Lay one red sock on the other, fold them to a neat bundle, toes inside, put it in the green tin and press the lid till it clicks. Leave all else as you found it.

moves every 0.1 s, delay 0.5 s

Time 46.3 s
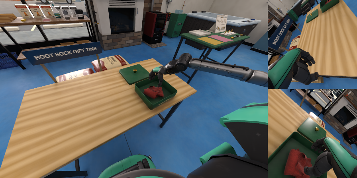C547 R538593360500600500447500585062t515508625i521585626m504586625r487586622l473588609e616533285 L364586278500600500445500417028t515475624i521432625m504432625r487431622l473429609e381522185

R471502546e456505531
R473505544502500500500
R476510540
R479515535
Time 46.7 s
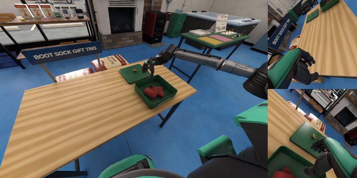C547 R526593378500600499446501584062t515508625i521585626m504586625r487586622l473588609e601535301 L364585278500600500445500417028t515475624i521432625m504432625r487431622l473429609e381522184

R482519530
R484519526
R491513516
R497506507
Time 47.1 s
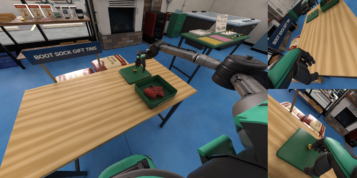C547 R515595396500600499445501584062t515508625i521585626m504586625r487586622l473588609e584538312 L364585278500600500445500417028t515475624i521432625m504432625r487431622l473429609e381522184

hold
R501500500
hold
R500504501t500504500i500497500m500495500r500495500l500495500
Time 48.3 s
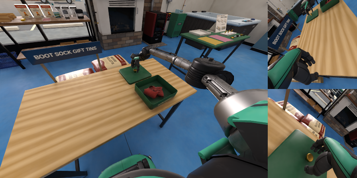C547 R508607407500600500447500585052t515513625i521581626m504579626r487580622l473581609e567544316 L364585278500600500445500417028t515475624i521432625m504432625r487431622l473429609e381522184

Rt500505500i500493500m500495500r500494500l500495500
Rt500505500i500493500m500495500r500494500l500495500
Rt500506500i500493500m500495500r500494500l500495500
Rt500507500i500493500m500495500r500494500l500495500
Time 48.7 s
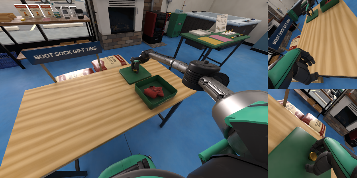C547 R508611407499600500447499585041t515517625i521574626m504573625r487573622l473574609e565546316 L364585278500600500445500417028t515475624i521432625m504432625r487431622l473429609e381522184

Rt500507500i500493500m500494500r500494500l500495500
Rt500508499i500498499m500494500r500494500l500495500
Rt500508499m500494500r500494500l500495500
Rt500507500m500494500r500494500l500495500
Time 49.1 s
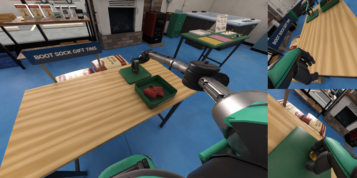C547 R508611407500600500447500585029t515521625i521565626m504566626r487565622l473568609e565546316 L364585278500600500445500417028t515475624i521432625m504432625r487431622l473429609e381522184

Rt500506500m500494500r500494500l500495500
Rt500507498i500496499m500497499r500498500
Rt501520492i499488496m500494496
Rt503531486i499483494m501491495
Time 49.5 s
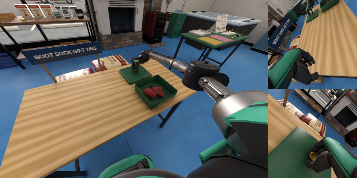C547 R508611407500600500447500585017t515529625i521562626m504559626r487558622l472561609e565546316 L364585278500600500445500417028t515475624i521432625m504432625r487431622l473429609e381522184

Rt504533485i499482493m501490495
R501491499t503531486i499481493m501489495l500499500
R502477496
R503464494e517482500
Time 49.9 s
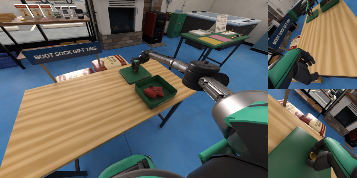C547 R508611407500600500447500585013t516532624i521561625m504557626r487553622l472557609e565546316 L364585278500600500445500417028t515475624i521432625m504432625r487431622l473429609e381522184

R504459493i499480492e518479500
R505461491
R507466487
R511473481
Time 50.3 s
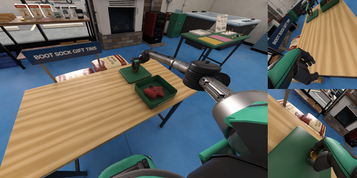C547 R509608406500600500447500585010t516535623i521561625m504558626r487554622l472556609e568545316 L364585278500600500445500417028t515475624i521432625m504432625r487431622l473429609e381522184

R517484472
R522493464
R525499460
R526501458499500499500
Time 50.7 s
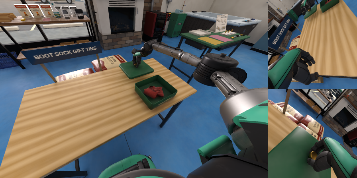C547 R511593403500600501447499585010t516535623i521561625m504558626r487554622l472555609e576537315 L364585278500600500445500417028t515475624i521432625m504432625r487431622l473429609e381522184

R526502457
R525502457
R525502457t501529487m501488494
R525502457
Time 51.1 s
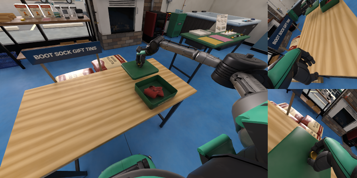C547 R519588390499600501447499585010t516535623i521561625m504558626r487554622l472555609e591536308 L364585278500600500445500417028t515475624i521432625m504432625r487431622l473429609e381522184

R526501457
R526501457
R526502457
R520502466
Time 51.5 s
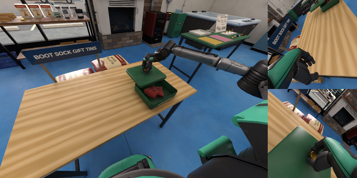C547 R529589373500600501447499585010t516535623i521561625m504558626r487554622l472555609e606534296 L364585278500600500445500417028t515475624i521432625m504432625r487431622l473429609e381522184

R510501482
hold
R500500501
R500500501499500499500
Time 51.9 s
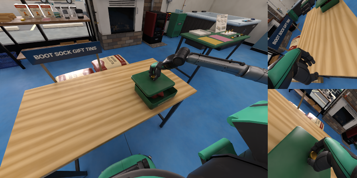C547 R539589356500600501447499585010t516535623i521561625m505558626r487554622l472555609e618531281 L364585278500600500445500417028t515475624i521432625m504432625r487431622l473429609e381522184

hold
hold
R501501499501499500500
R502504499502499500500
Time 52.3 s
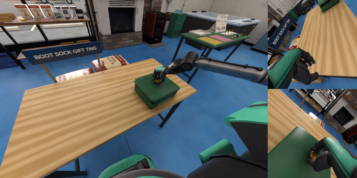C547 R542590351500600500447500585010t516535623i521561625m505558626r487554622l472555609e620530277 L364585278500600500445500417028t515475624i521432625m504432625r487431622l473429609e381522184

R503506499503499500500
R502506499
R501506499
R500505500501500500500
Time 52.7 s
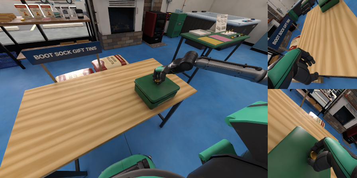C547 R542590351501600500447500585010t516535623i521561625m505558626r487554622l472555609e620530277 L364585278500600500445500417028t515475624i521432625m504432625r487431622l473429609e381522184

R500505500
R500506500
R500506500
R500506500t500528487m500487493
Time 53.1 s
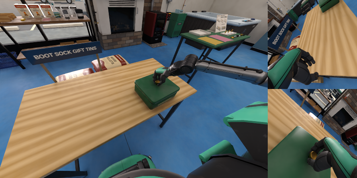C547 R543593351501600503446498584010t516535623i521561625m505558626r487554622l472555609e620530276 L364585278500600500445500417028t515475624i521432625m504432625r487431622l473429609e381522184

R500505500
R500505500
hold
hold
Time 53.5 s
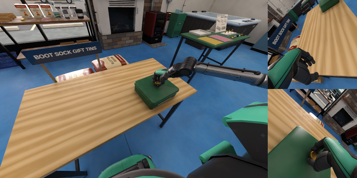C547 R543595351501600504446497584010t516535623i521561625m505558626r487554622l472555609e620530276 L364585278500600500445500417028t515475624i521432625m504432625r487431622l473429609e381522184

hold
hold
R501502500
R501505500
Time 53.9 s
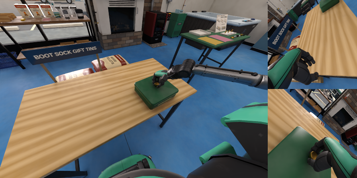C547 R543597351501600503446498584010t516535623i521561625m503557625r487554622l472555609e620530277 L364585278500600500445500417028t515475624i521432625m504432625r487431622l473429609e381522184

R500507500
R500509500
R501510500
R501511500
R501511500
R501512500t503531486i499482493m501490496
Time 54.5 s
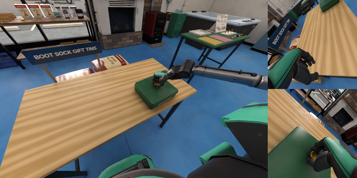C547 R543598352500600504446497584010t516535623i521561625m503557625r487554622l472555609e620530277 L364585278500600500445500417028t515475624i521432625m504432625r487431622l473429609e381522185

hold
hold
R501511500
R501509500
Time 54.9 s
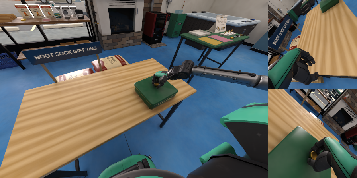C547 R543598352500600504446497584009t516535623i521561625m503557625r487554622l472555609e620530278 L364585278500600501445501417028t515475624i521432625m504432625r487431622l473429609e381522185

R501506500
R501503500
R501499500
R501495500
R501494500
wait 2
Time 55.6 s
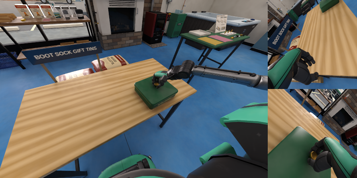C547 R543598352500600504446497584009t516535623i520561625m503557625r487554622l472555609e620530277 L364585278500600500445500417028t515475624i521432625m504432625r487431622l473429609e381522185

hold
hold
R500501500t501519493i500488496m501494497
R500503500t500503499i500498499m500499499
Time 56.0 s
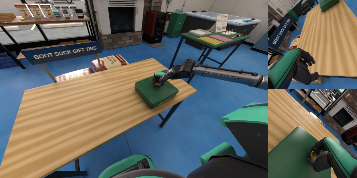C547 R543597351501600503446498584009t516535623i520562625m503557625r487554622l472555609e620530276 L364585278500600500445500417028t515475624i521432625m504432625r487431622l473429609e381522184

R500503499t500499500i500501500m500501500r500501500l500501500
Rt500498500i499501500m500502500r500502500l500502500
Rt500498500i499501500m500502500r500503500l500503500
Rt500498500i500502500m500502500r500503500l500503500
R500500500t500492501i500507500m500509500r500508500l501508500
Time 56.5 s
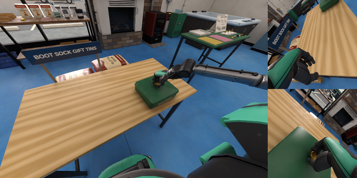C547 R543597351501600503446498584010t516535623i521562625m503557625r487554622l472555609e620530276 L364585278500600500445500417028t515475624i521432625m504432625r487431622l473429609e381522184

R500498500t499484501i501514500m500517499r501513499l499517500
R500487500t499478501i501515500m501515500r501517500l499516501
R500476499t499484500i501508500m501510500l500513500
R500468499t500496500i500501500r500510500l501508499
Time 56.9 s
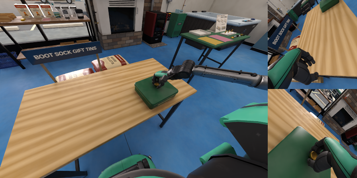C547 R543598351501600504446497584015t516533623i520565625m503560625r487556622l472558609e620530277 L364585278500600500445500417028t515475624i521432625m504432625r487431622l473429609e381522184

R500465499t500503500
R500460499
R500458500
R500471500
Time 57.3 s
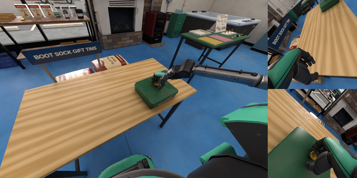C547 R543595351501600504446497584048t515515624i521579625m503576625r488572622l471575610e621529276 L364585278500600500445500417028t515475624i521432625m504432625r487431622l473429609e381522184

R500488500
hold
hold
hold
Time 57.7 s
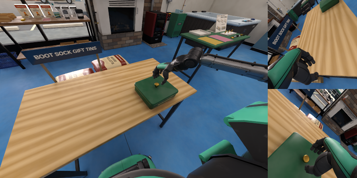C547 R543580351501600504446497584049t515515624i521578625m504579625r488579622l473581609e621528274 L364585278500600500445500417028t515475624i521432625m504432625r487431622l473429609e381522184

hold
hold
hold
hold
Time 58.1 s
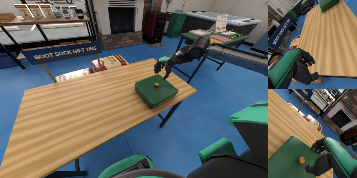C547 R543575351501600504446497584048t515515624i521578625m504579625r488579622l473581609e621528274 L364585278500600500445500417028t515475624i521432625m504432625r487431622l473429609e381522184

hold
hold
hold
hold
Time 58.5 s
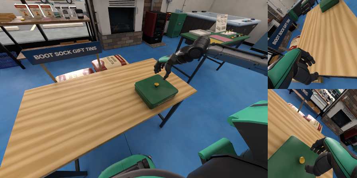C547 R543575351501600504446497584048t515515624i521578625m504579625r488579622l473581609e621528274 L364585278500600500445500417028t515475624i521432625m504432625r487431622l473429609e381522184

hold
hold
hold
hold
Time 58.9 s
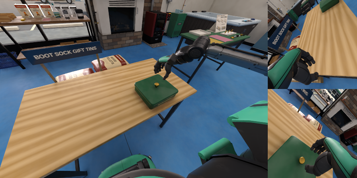C547 R543575351501600504446497584048t515515624i521578625m504579625r488579622l473581609e621528274 L364585278500600500445500417028t515475624i521432625m504432625r487431622l473429609e381522184

done
